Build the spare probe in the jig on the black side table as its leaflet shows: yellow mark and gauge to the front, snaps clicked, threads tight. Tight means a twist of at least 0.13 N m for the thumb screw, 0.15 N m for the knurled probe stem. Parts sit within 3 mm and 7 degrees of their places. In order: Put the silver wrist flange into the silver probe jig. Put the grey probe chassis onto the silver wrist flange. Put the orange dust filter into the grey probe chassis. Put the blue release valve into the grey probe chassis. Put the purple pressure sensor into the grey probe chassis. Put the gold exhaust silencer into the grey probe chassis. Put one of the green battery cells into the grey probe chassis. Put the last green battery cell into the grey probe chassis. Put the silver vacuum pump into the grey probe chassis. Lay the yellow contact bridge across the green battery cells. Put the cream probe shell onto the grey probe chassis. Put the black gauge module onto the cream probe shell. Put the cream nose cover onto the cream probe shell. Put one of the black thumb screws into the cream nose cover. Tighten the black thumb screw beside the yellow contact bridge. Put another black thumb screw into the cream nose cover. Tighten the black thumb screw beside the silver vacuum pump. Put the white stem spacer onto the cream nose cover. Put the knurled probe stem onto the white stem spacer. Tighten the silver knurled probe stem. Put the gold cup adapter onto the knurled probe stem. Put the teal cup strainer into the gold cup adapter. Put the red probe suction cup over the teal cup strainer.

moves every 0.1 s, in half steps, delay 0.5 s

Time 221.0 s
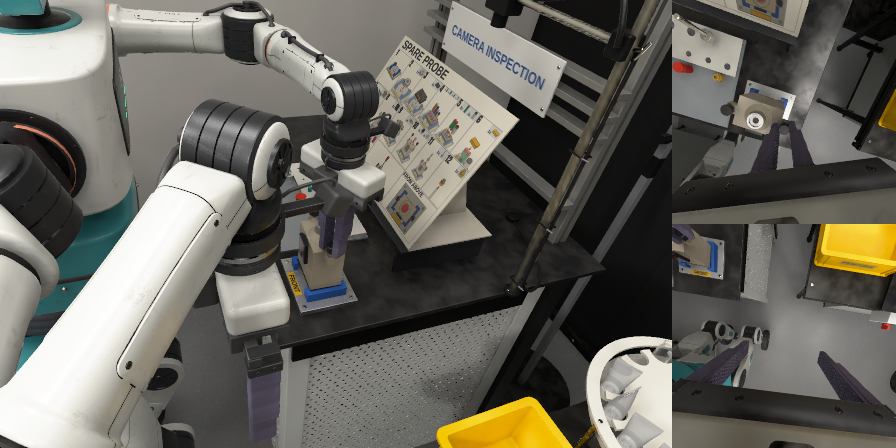C539 R485613320500600500535500406128e457571256 L510633393500600500572500430018e468569455

L500500500500616500500e500496500
L502500499500616500500
L502500499500616500500
L500500500500616500500
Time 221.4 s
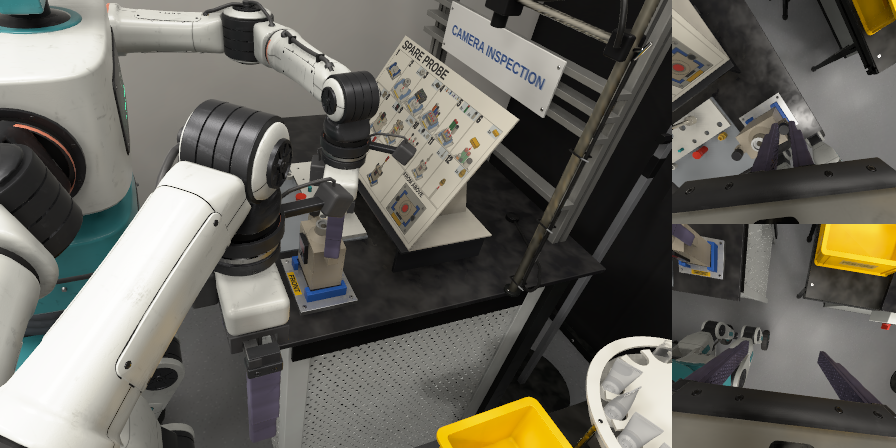C539 R485613320500600500535500406128e456571256 L510633393500600500481500402018e468568455

L500500500500616500500e500498500
L500500500500616500500
L500500500500616500500
L500500500500616500500e498498501
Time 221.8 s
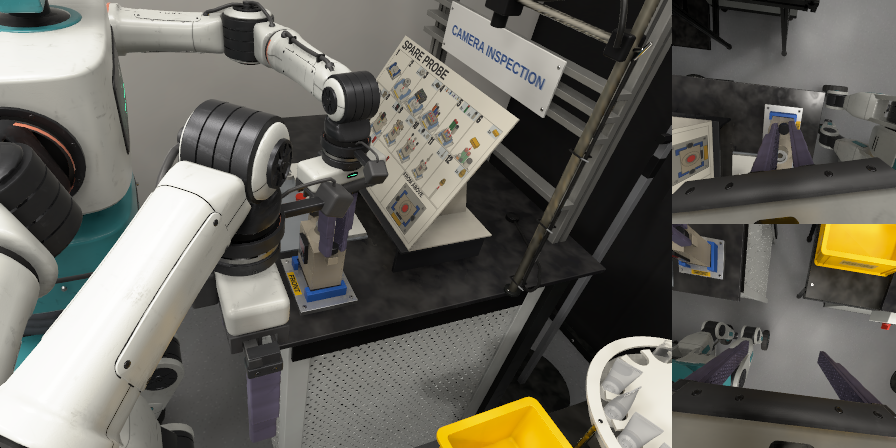C539 R485613320500600500535500406128e456571256 L510633393500600500412500453018e468569455

L500500500500614500500
L500500500500614500500
L500500500500616500500e500496500
L500500500500616500500
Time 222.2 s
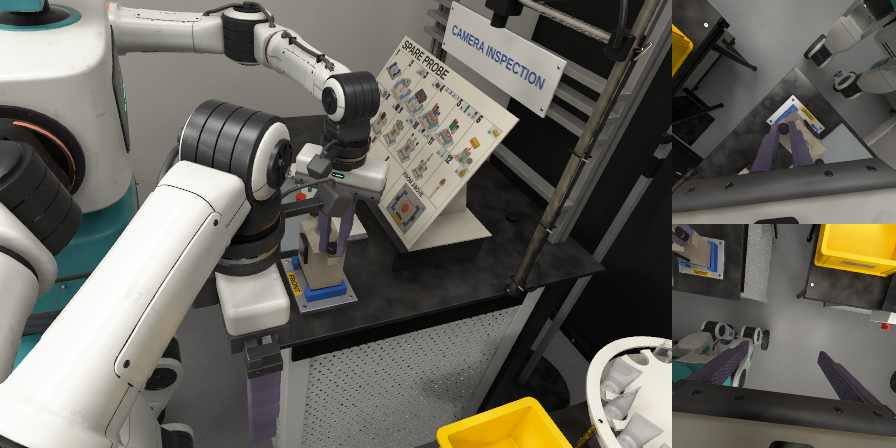C539 R485613320500600500535500406128e456570256 L510633393500600500408500539018e468569455

L500500500500616500500
L500500500500616500500
L500500500500608500510e500496500
L500500500500566500508
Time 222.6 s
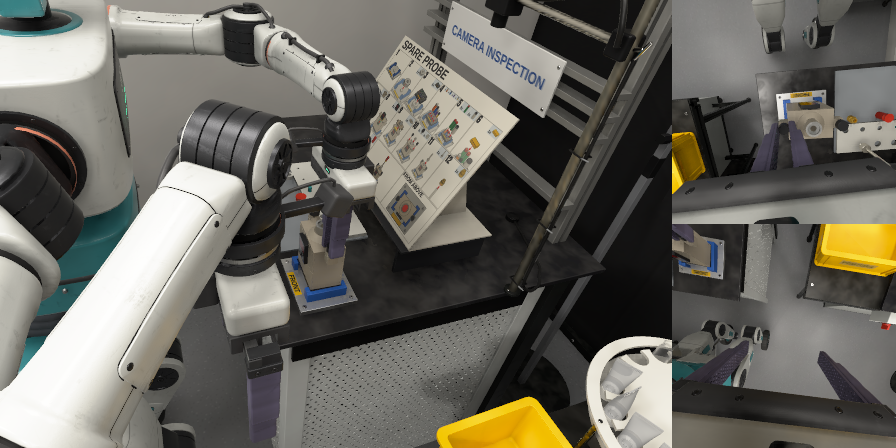C539 R485613320500600500535500406128e457571256 L510633393500600500471500596018e468569455

L500500500500522500500
hold
hold
hold
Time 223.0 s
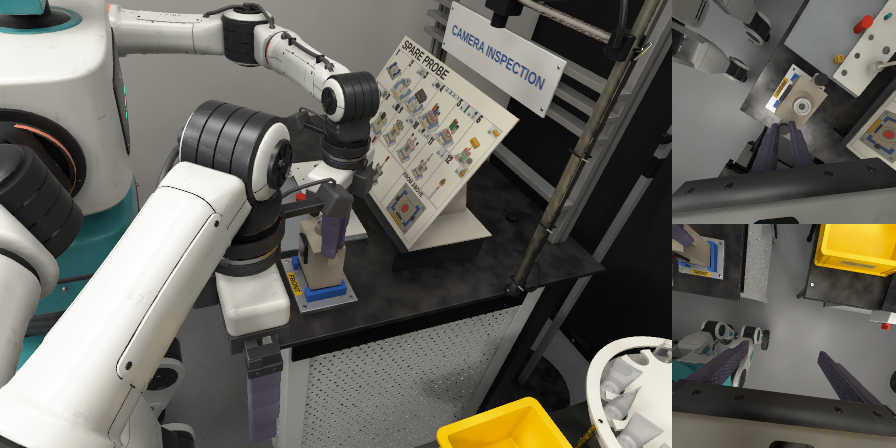C539 R485613320500600500535500406128e456571256 L510633393500600500556500583018e468569455

L500500500500492500500
L500500500500450500500
L500500500500406500500
L500500500500388500500e500500500
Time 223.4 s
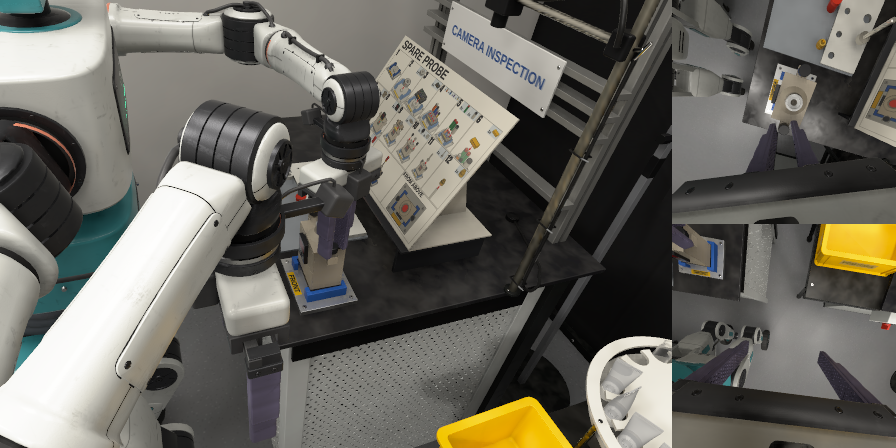C539 R485613320500600500535500406128e456571256 L510633393500600500571500571026e468569455

L500500500500386500500
L500500500500386500500e500498500
L500500500500384500500
L500500500500384500500
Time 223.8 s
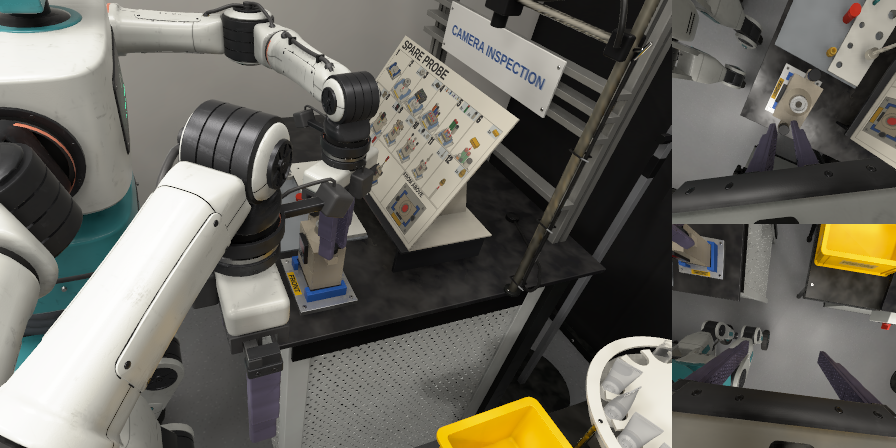C539 R485613320500600500535500406128e456571256 L510633393500600500550500587026e468569455

L500500500500384500500e500496500
L500500500500384500500
L500500500500384500500
L500500500500386500500e499500498
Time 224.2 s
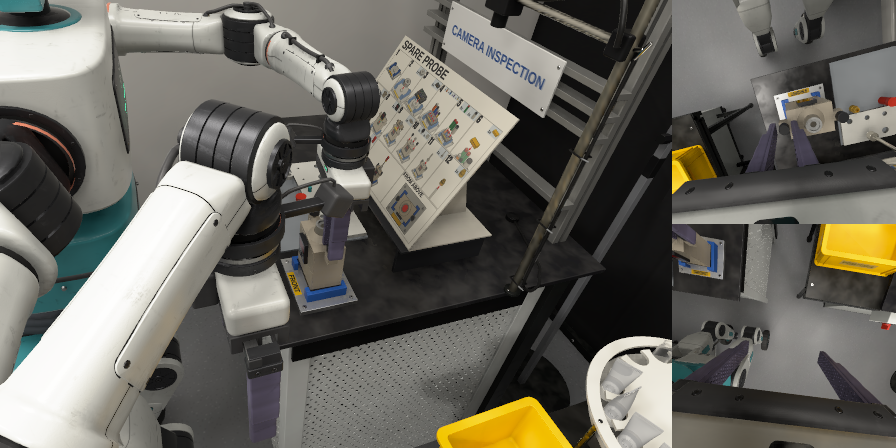C539 R485613320500600500535500406128e456570256 L510633393500600500465500594026e468569455

L500500500500386500500
L500500500500384500500
L500498500500384500500e501492497
L500500500500384500500
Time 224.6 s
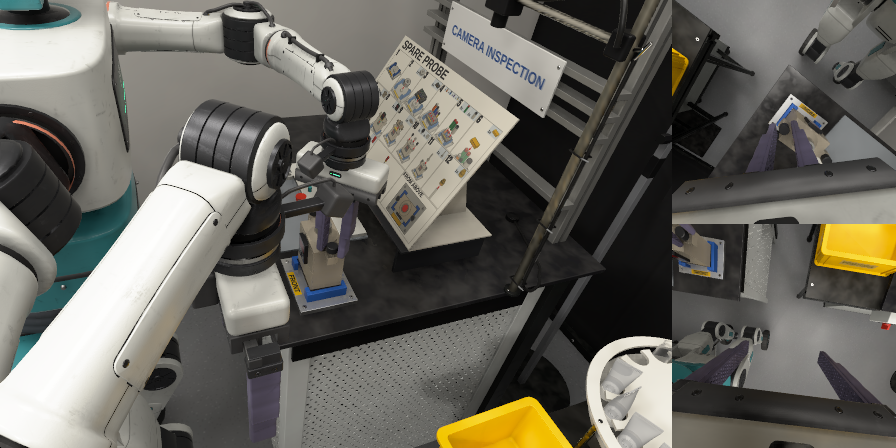C539 R485613320500600500535500406128e456570256 L510633393500600500405500532026e468569456

L500500500498384501500
L500500500498386501500
L500500500500386500500e501494497
L499500498500384500500
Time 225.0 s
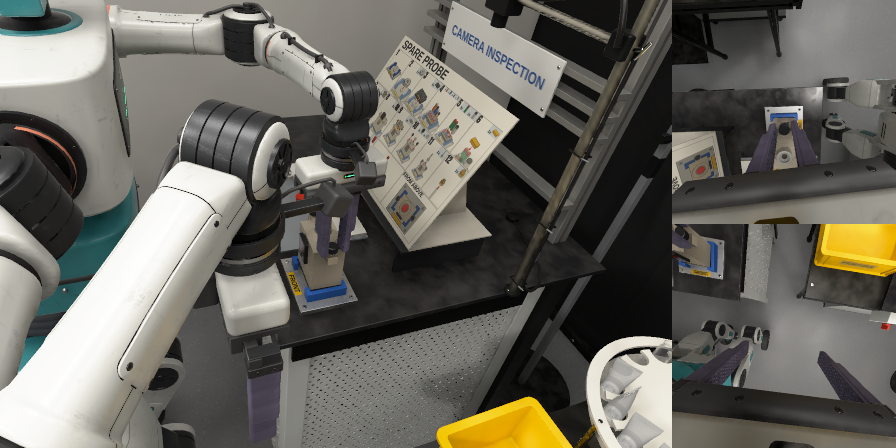C539 R485613320500600500535500406128e457571256 L510633393501600500415500447026e468569456

L500500500500384500500
L500500500498384501500
L500500500498384501500e499498503
L501500502500384500500
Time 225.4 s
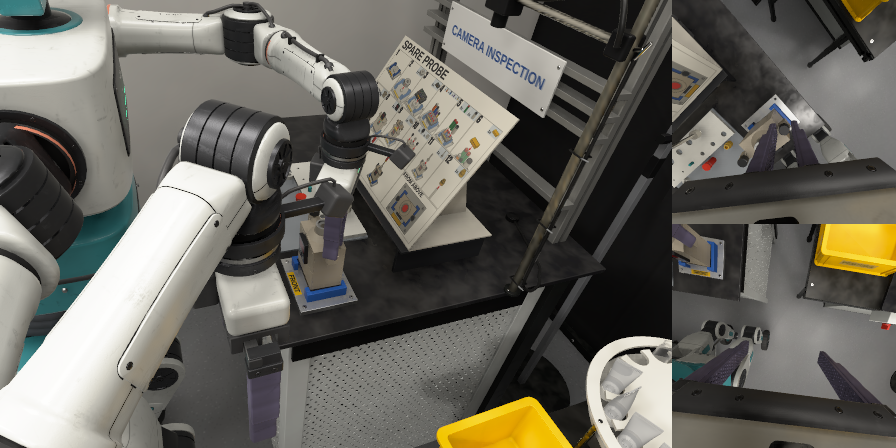C539 R485613320500600500535500406128e457571256 L510633393500600500487500401026e468569456

L500500500500386500500
L499502498500386500500e501498497
L500500500500392500482
L500498500500434500500
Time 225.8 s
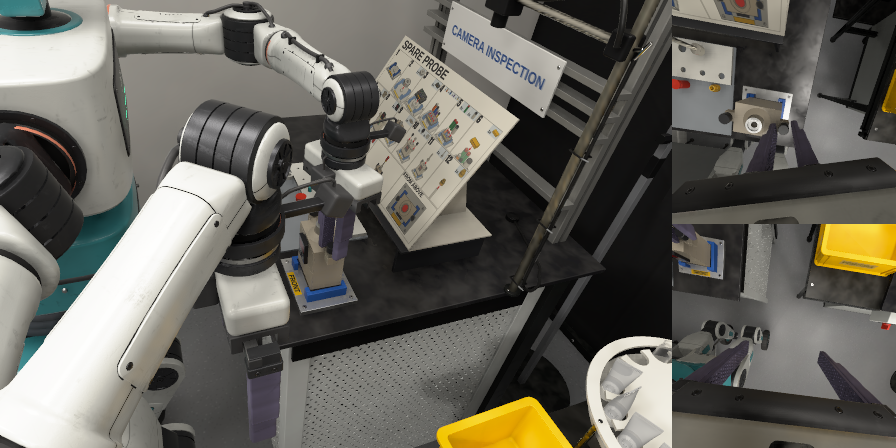C539 R485613320500600500535500406128e457571256 L510633393500600500569500428026e468569455

L500500500500478500500
hold
L500500500
hold
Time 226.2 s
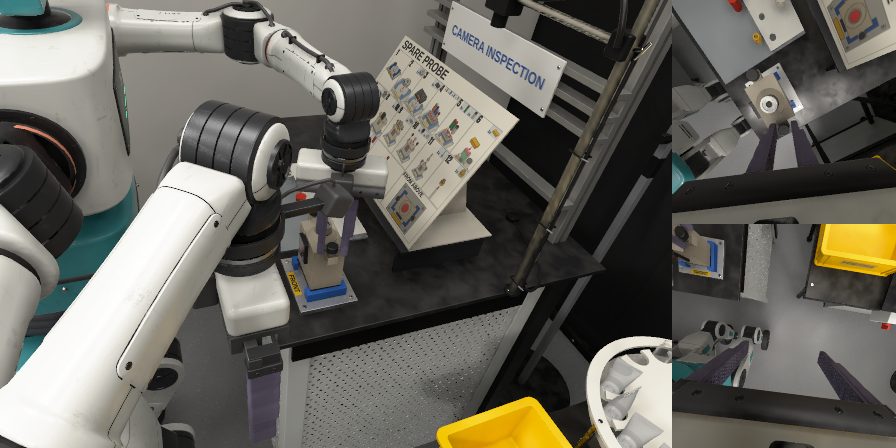C539 R485613320500600500535500406128e456571256 L510633393500600500600500507026e468568455

hold
hold
L500500500500548500500
L500500500500598500500
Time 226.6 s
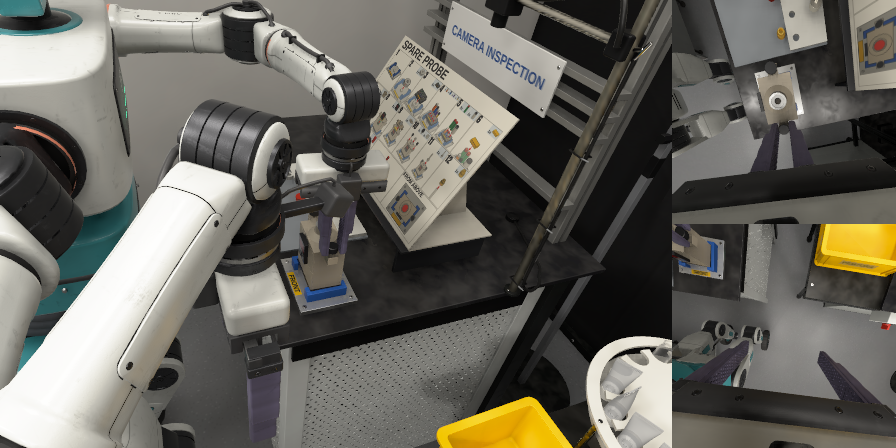C539 R485613320500600500535500406128e457571256 L510633393500600500597500526018e468568455

L500500500500614500500e500498500
L500500500500616500500
L500500500500616500500
L500500500500614500500e500500500
L500500500500616500500
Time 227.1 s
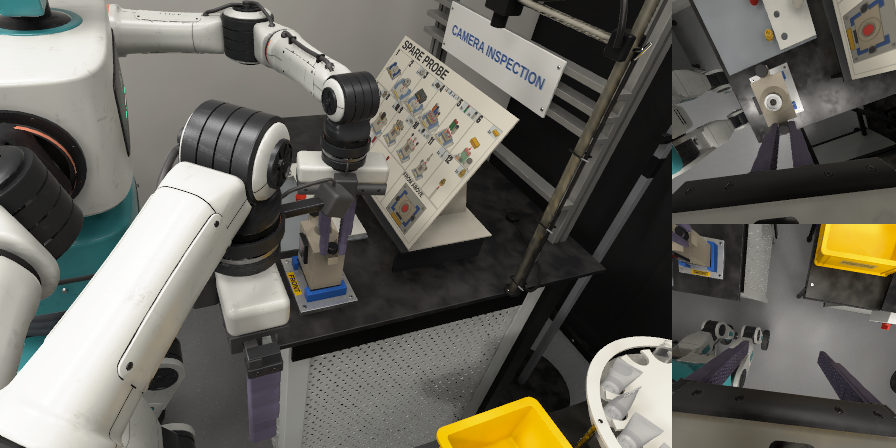C539 R485613320500600500535500406128e457571256 L510633393500600500600500500018e468569455

L500500500500616500500
L500500500500616500500e500498500
L500500500500616500500
L500500500500616500500
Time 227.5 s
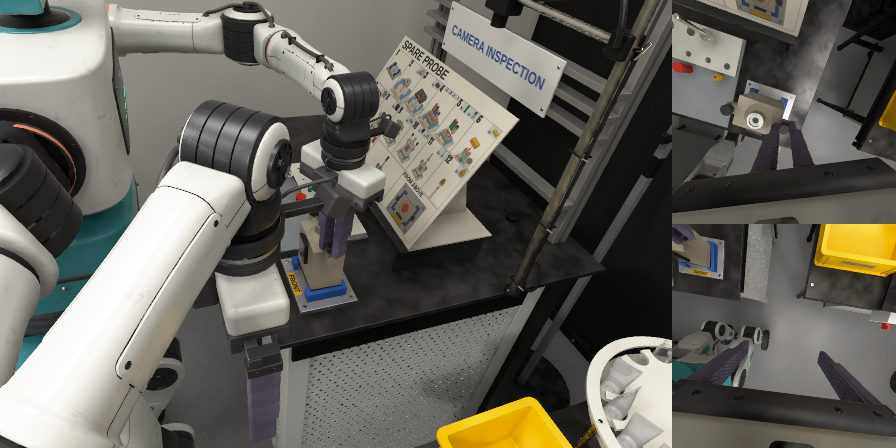C539 R485613320500600500535500406128e456571256 L510633393500600500564500423018e468569455

L500500500500616500500e500500500
L502500499500614500500
L502500499500614500500
L502500499500616500500e501496497
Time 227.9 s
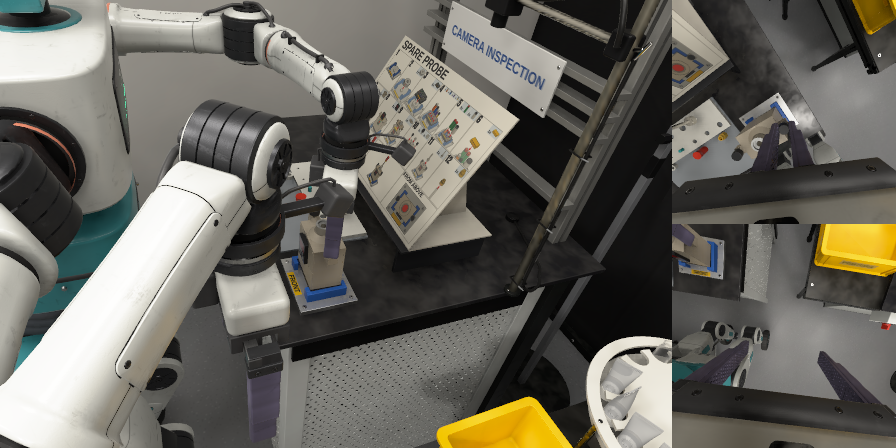C539 R485613320500600500535500406128e456571256 L510633393500600500480500402018e468569455

L502500499500616500500
L500500500500616500500
L500500500500616500500
L500500500500616500500e500498500
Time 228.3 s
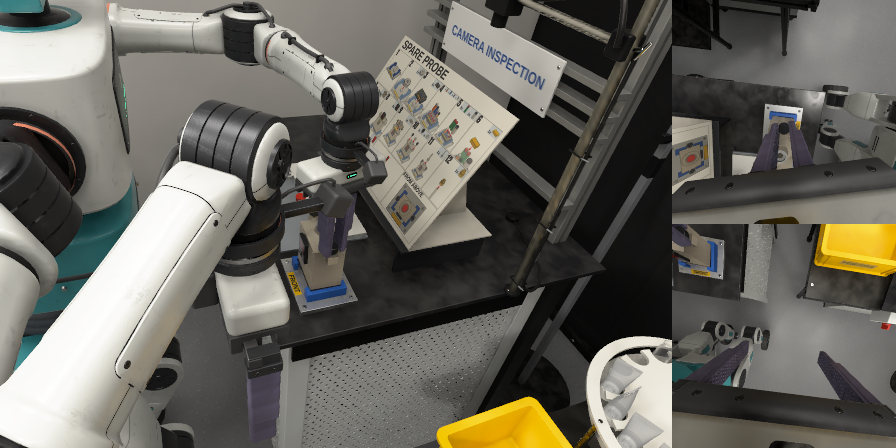C539 R485613320500600500535500406128e456571256 L510633393500600500412500453018e468569456

L500500500500616500500
L500500500500616500500
L500500500500614500500e501498497
L499500498500614500500
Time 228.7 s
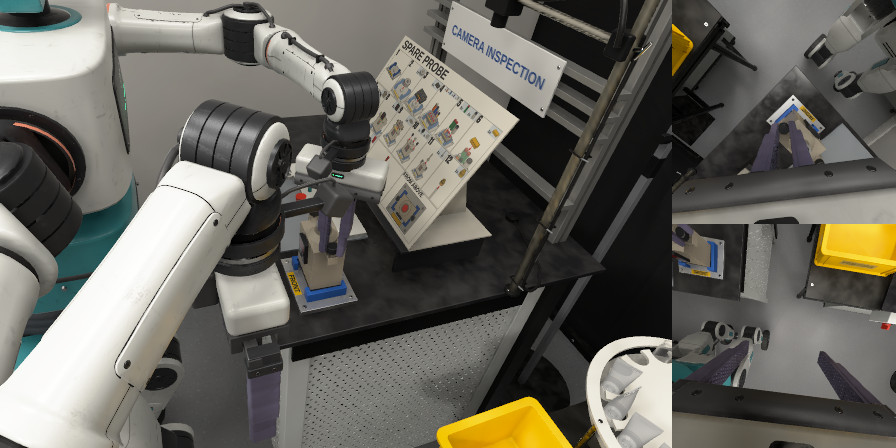C539 R485613320500600500535500406128e456571256 L510633393500600500408500539018e468569455

L499500498500616500500
L500500500500616500500e500496500
L500500500500608500510
L500500500500566500508
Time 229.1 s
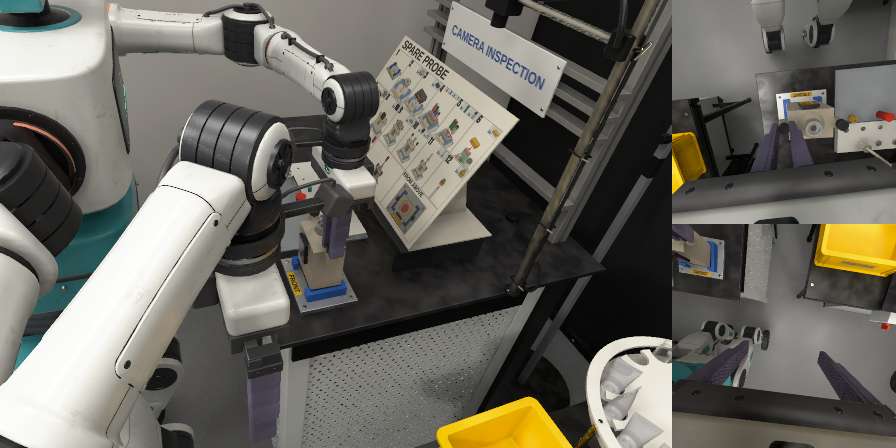C539 R485613320500600500535500406128e456570256 L510633393500600500472500596018e468569456

L500500500500522500500
hold
hold
L500500500500500500500
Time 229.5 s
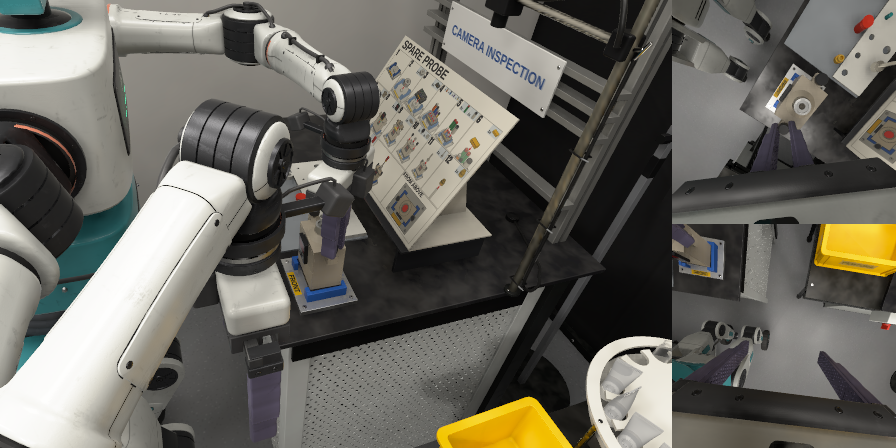C539 R485613320500600500535500406128e457571256 L510633393500600500556500583018e468569455

L500500500500492500500
L500500500500450500500
L500500500500406500500
L500500500500388500500e500496500
L500500500500384500500
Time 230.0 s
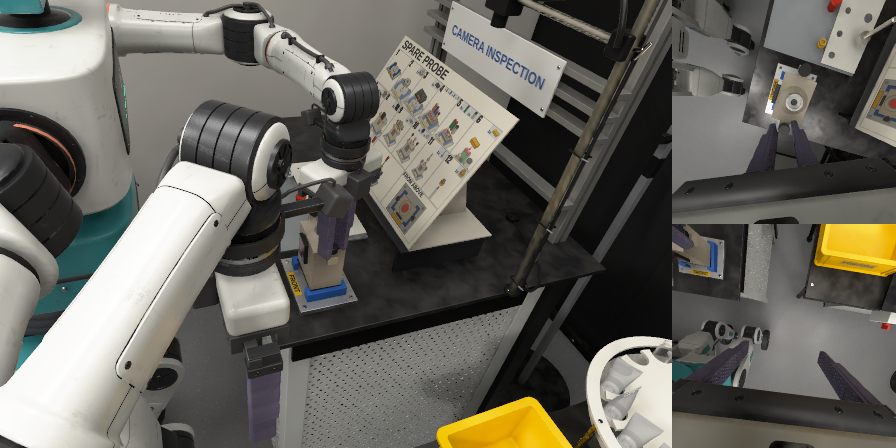C539 R485613320500600500535500406128e456571256 L510633393500600500571500571026e468569455

L501500502500384500500
L500500500500384500500e501498497
L500500500500384500500
L500500500500384500500
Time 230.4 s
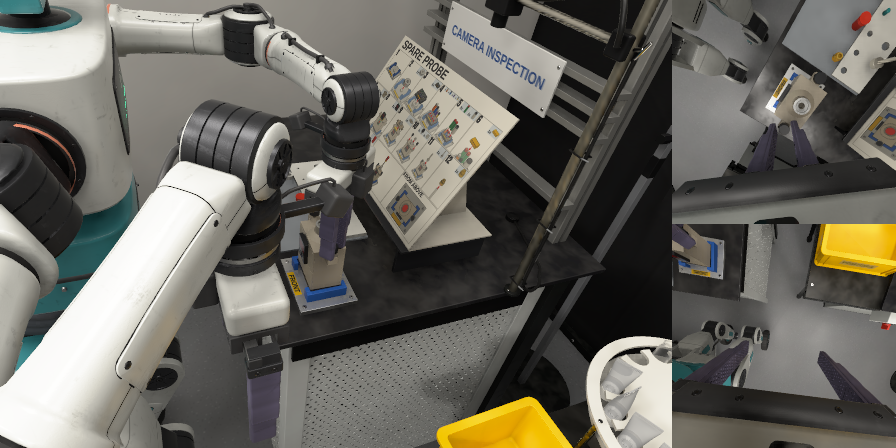C539 R485613320500600500535500406128e456571256 L510633393500600500540500592026e468570455

L500500500500384500500e500498500
L500500500500384500500
L500500500500384500500
L500500500500384500500e501498497
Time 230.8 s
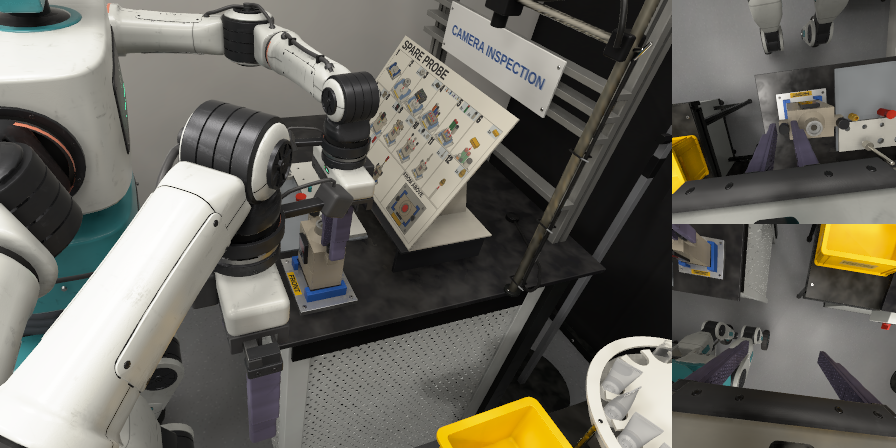C539 R485613320500600500535500406128e456571256 L510633393500600500454500589026e468569456

L500500500500384500500
L500500500500384500500e498496501
L498500501498384501500
L500500500498384501500
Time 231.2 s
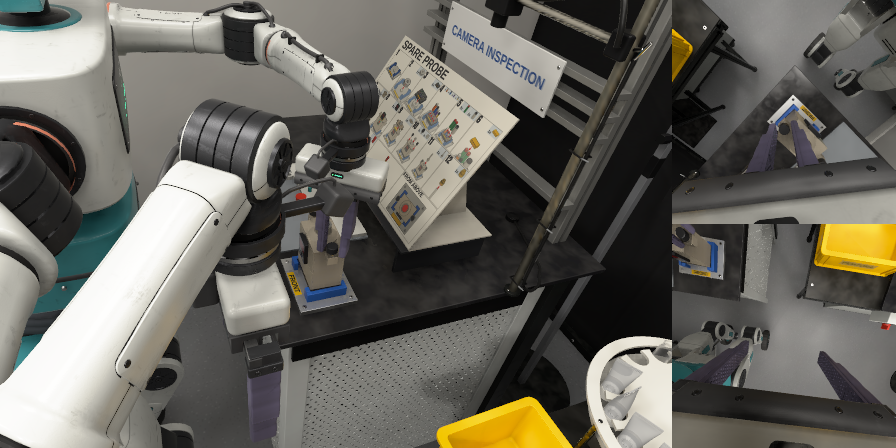C539 R485613320500600500535500406128e456570256 L510633393501600500402501520026e468569456

L500500500500384500500e501494497
L499500498500384500500
L500498500500384500500
L500500500498392501482
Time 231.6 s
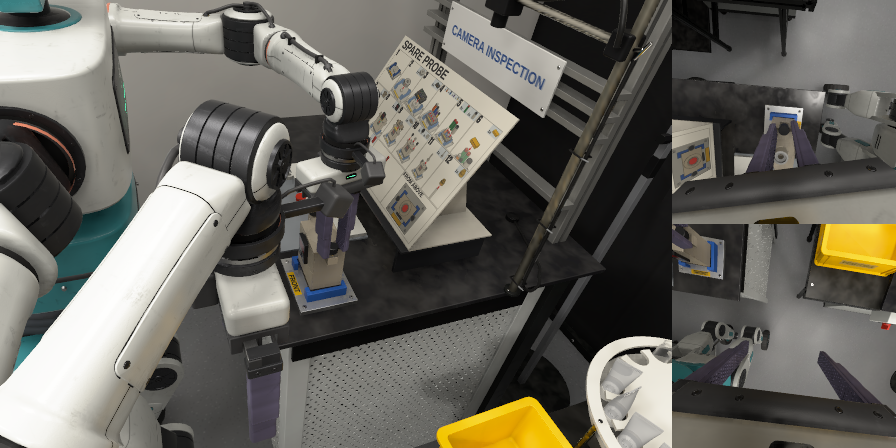C539 R485613320500600500535500406128e456571256 L510633393501600500423501437026e468569455

L500500500498432501500
hold
hold
hold
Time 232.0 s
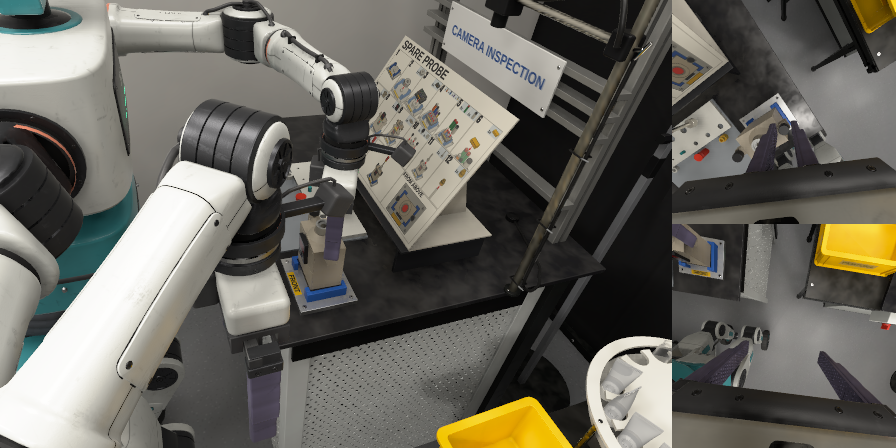C539 R485613320500600500535500406128e457571256 L510633393501600500501500400026e468568455

hold
hold
hold
L500500500500544500500e500494500
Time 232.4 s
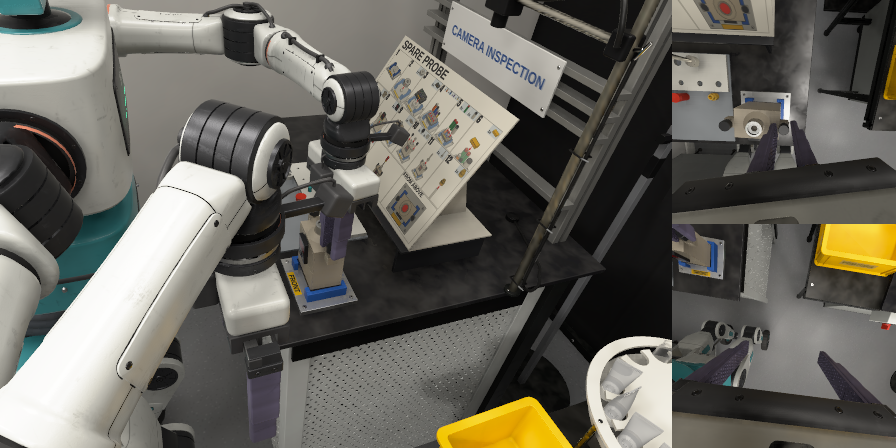C539 R485613320500600500535500406128e457571256 L510633393500600500551500414019e468569455

L500500500500590500500
L500500500500604500500
L502500499502606499500
L502502499502606499500e501496495
L500500500500606500500
L500500500500606500500
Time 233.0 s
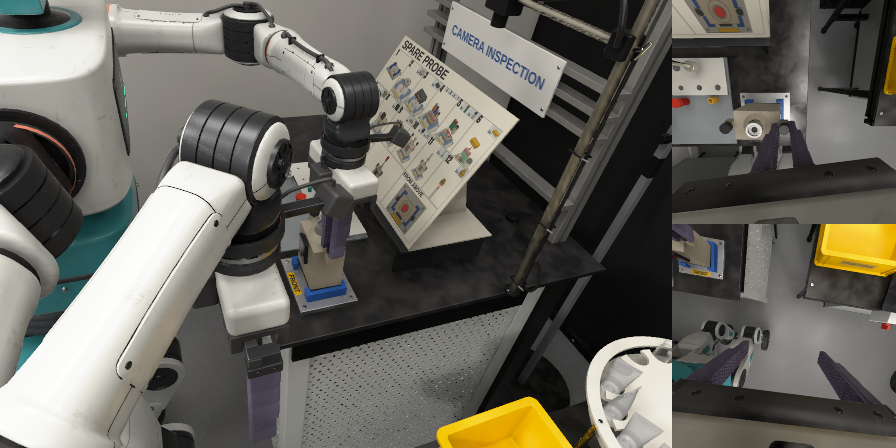C539 R485613320500600500535500406128e456571256 L510633393500600500538500408018e468569456

L500500500500606500500
L500500500500606500500e501496497
L500500500500606500500
L500500500500606500500
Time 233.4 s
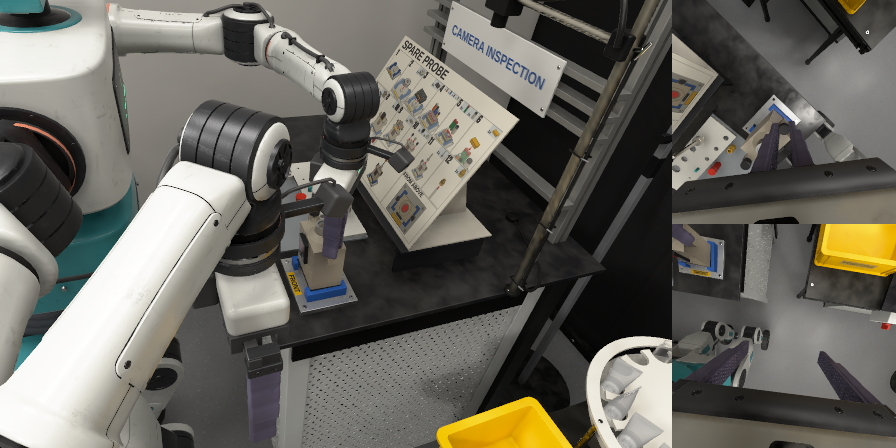C539 R485613320500600500535500406128e456571256 L510633393500600500459500409018e468569455

L500500500499606498500
L500500500499606498500e499496505
L500502500500606500500
L500502500500606500500
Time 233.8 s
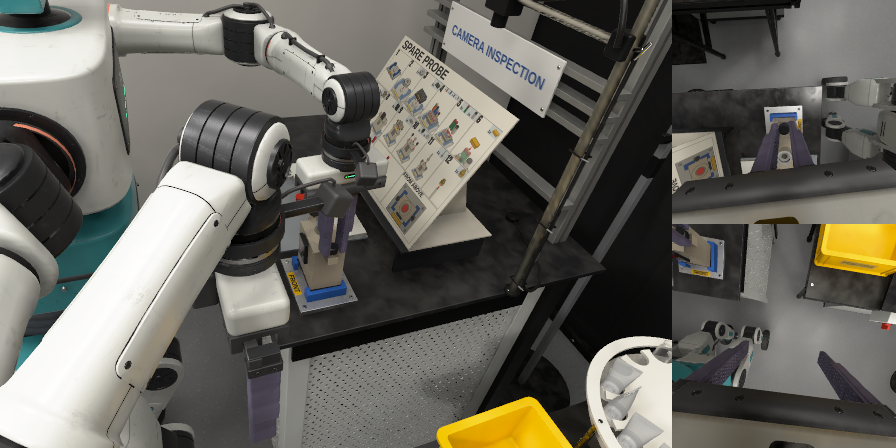C539 R485613320500600500535500406128e456571256 L510633393500600500406500467018e468569455

L499500498500606500500
L500500500500608500500e500498500
L500502500500602500500
L500502500500562500500
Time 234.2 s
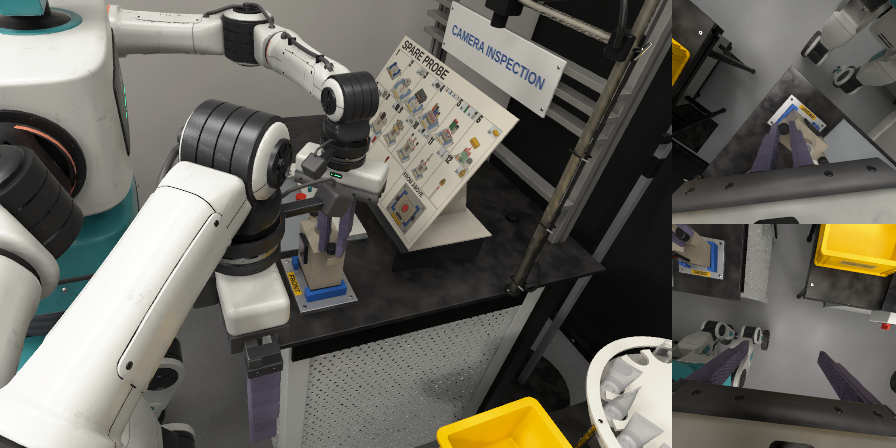C539 R485613320500600500535500406128e457571256 L510633393500600500407500536018e468569456

L500500500500522500500
hold
hold
L500500500500530500500
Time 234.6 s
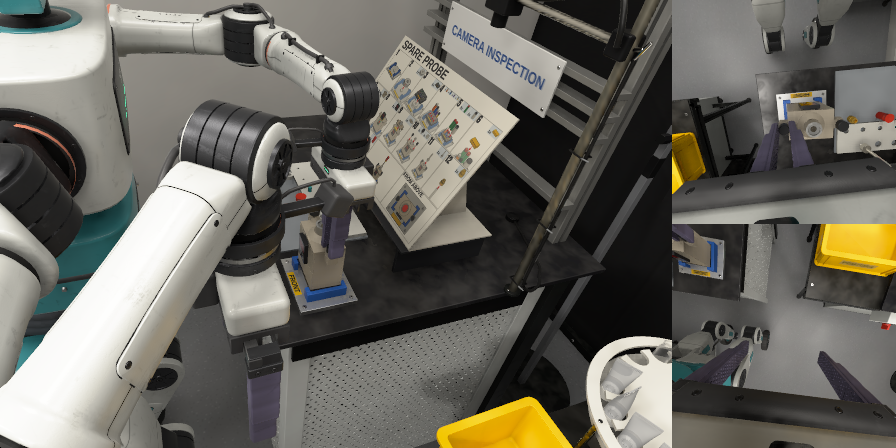C539 R485613320500600500535500406128e456571256 L510633393500600500471500596019e468569455

L500500500500554500500
L500500500500538500500
L500500500500514500500
hold
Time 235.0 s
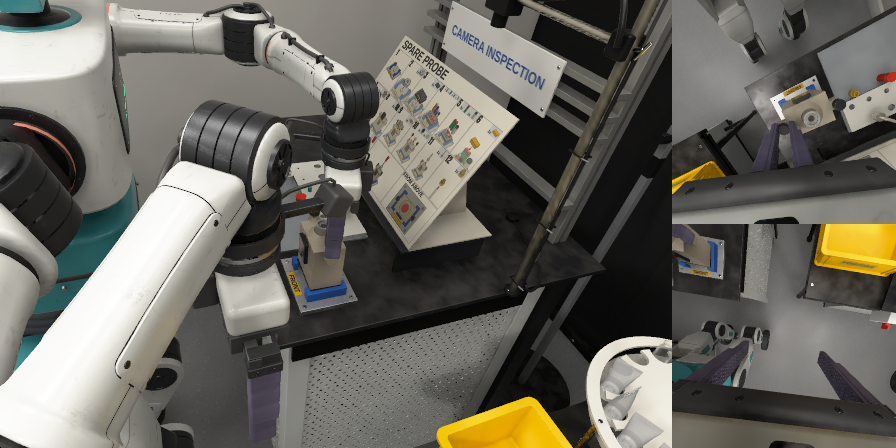C539 R485613320500600500535500406128e456571256 L510633393500600500498500600018e468569455

hold
L500500500500500500510
L500500500500500500509
hold
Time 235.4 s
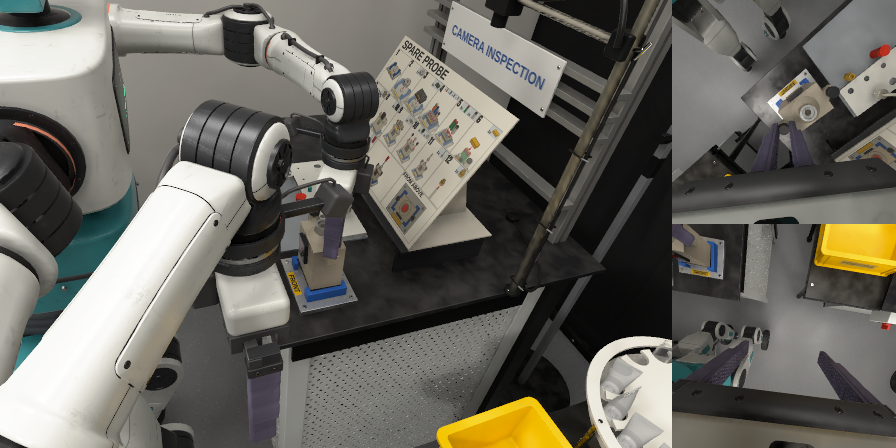C539 R485613320500600500535500406128e456571256 L510633393500600500523500597018e468570455

hold
L500498500
L500480500
L499460505e497470507
